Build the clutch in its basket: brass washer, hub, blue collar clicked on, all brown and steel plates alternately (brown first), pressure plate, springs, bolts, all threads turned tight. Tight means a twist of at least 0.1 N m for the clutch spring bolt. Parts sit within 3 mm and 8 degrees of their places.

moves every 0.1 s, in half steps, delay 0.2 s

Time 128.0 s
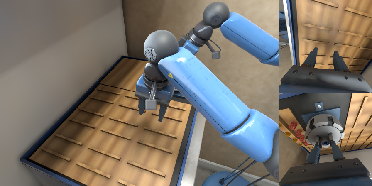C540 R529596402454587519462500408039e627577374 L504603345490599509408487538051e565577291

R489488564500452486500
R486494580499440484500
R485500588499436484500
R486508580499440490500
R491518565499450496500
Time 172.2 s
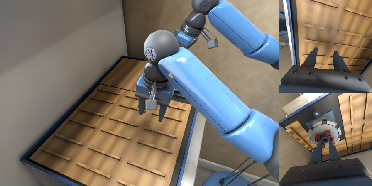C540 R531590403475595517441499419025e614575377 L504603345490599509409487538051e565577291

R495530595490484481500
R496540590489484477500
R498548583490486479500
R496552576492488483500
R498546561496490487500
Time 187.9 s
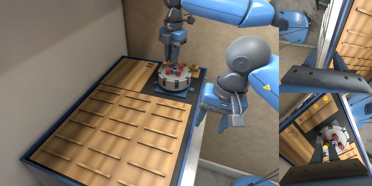C540 R528593408500600500577500437022e604543386 L544603332490599509407487534051e607577280

R501498499500392500500
R503498500500394500500
R500500500500402500487
R500500500500438500500
hold
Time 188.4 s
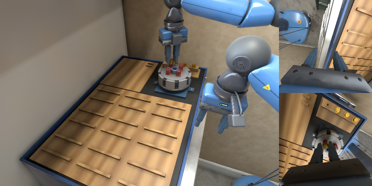C540 R528593409501600500595500530022e604543386 L544603332490599509407487534051e607577280

hold
hold
hold
R500500500499500501495
R500500500499500501504
hold
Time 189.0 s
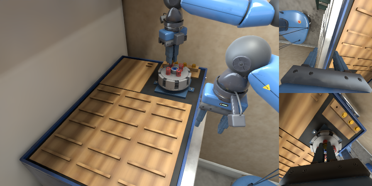C540 R528593409501600500588499547013e604542386 L544603332490599509407487534051e607577280

hold
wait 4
R500500500501544501500
R500500500501588501500
R500500500500604500500
R500500500500606500500
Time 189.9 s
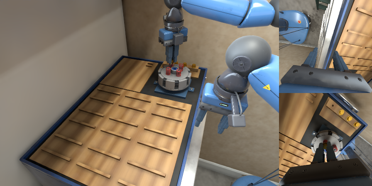C540 R528594409500600500597500526013e604543386 L544603331490599509407487534051e607577280

R500500500500606500500
R500500500500606500500
R500500500500608500500
R500500500500606500500
R500500500500606500500
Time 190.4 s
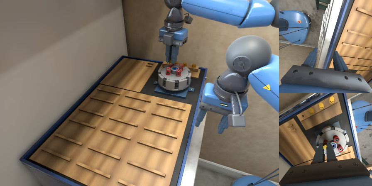C540 R528594409500600500574500433013e604543386 L544603331490599509407487534051e607577280

R500500500500606500500
R500500500500606500500
R500500500500606500500
R500500500500606500500
R500500500500606500500
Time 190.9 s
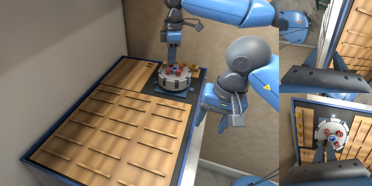C540 R528594409500600500483500402013e604543386 L544603332490599509407487534051e607577280

R500500500500608500500
R500500500500606500500
R500500500500606500500
R500500500500606500500
R500500500500606500500
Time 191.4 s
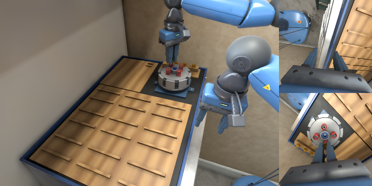C540 R528594409500600500408500462013e604543386 L544603332490599509407487534051e607577280

R500500500500606500500
R500500500500606500500
R500500500500606500500
R500500500500606500500
R500500500500606500500
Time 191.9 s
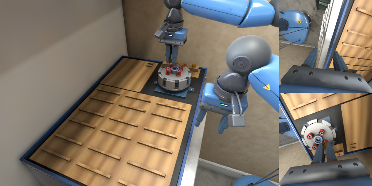C540 R528594409500600500418500558013e604543386 L544603332490599509407487534051e607577280

R500500500500608500500
R500500500500600500510
R500500500500562500509
hold
hold
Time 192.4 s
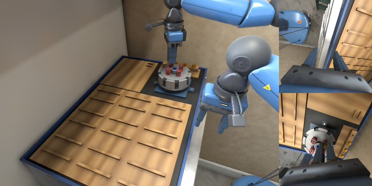C540 R528594409500600500499500600013e604543386 L544603331490599509407487534051e607577280

hold
hold
R500498500500492500500
R500498500500456500500
R501498499500416500500
